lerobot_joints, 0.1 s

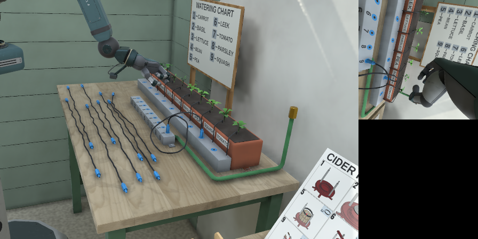R joints 59 42 116 -44 -69, 364 -547 1053, -14 -84 -52, 98 -18 2, 10, tips 18 30 106, 17 65 108, 7 44 74. Torso joints 771. Base. Camera -662 -1162 1427, 81 43 -39, 49 -87 6
{"j1.pos": 58.6, "j2.pos": 41.7, "j3.pos": 116.1, "j4.pos": -44.1, "j5.pos": -68.8, "grip.pos": 10, "thumb_x.pos": 17.6, "thumb_y.pos": 29.7, "thumb_z.pos": 106.4, "index_x.pos": 17.5, "index_y.pos": 64.7, "index_z.pos": 108.0, "middle_x.pos": 6.5, "middle_y.pos": 43.9, "middle_z.pos": 73.8, "t1.pos": 771.3, "forward.pos": 0.0, "left.pos": 0.0, "turn_left.pos": 0.0}

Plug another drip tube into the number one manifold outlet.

{"j1.pos": 64.2, "j2.pos": 38.5, "j3.pos": 114.3, "j4.pos": -31.5, "j5.pos": -59.1, "grip.pos": 10, "thumb_x.pos": 17.2, "thumb_y.pos": 29.3, "thumb_z.pos": 106.5, "index_x.pos": 17.4, "index_y.pos": 64.4, "index_z.pos": 107.9, "middle_x.pos": 6.5, "middle_y.pos": 44.0, "middle_z.pos": 73.6, "t1.pos": 771.2, "forward.pos": 0.0, "left.pos": 0.0, "turn_left.pos": 0.0}
